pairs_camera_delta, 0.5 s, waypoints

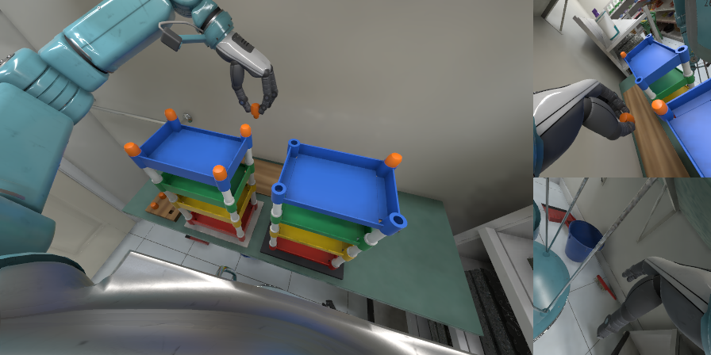R 239 547 663, 5 58 82, -14 -81 58, 96, tips 15 -12 123, 21 106 124, 4 106 125. L -25 -164 413, 5 63 77, -98 -10 14, 16, tips 16 -30 124, 21 -61 125, 4 -61 125. Base. Head 14 53. Camera 1459, 0 -60 -80

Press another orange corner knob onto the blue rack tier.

R: position x=+0 y=+0 z=+0 thumb thumb_x=+0 thumb_y=+0 thumb_z=+0 index index_x=+0 index_y=+0 index_z=+0 | L: position x=+140 y=+92 z=-107 rotation rx=+0.8 ry=+5.1 rz=+6.4 grip=-15 thumb thumb_x=+2 thumb_y=-11 thumb_z=-3 index index_x=-1 index_y=+8 index_z=-3 middle middle_x=+0 middle_y=+2 middle_z=-1 | base forward=+0 left=+0 turn_left=+0.0 | head pan=+0.1 tilt=+0.0
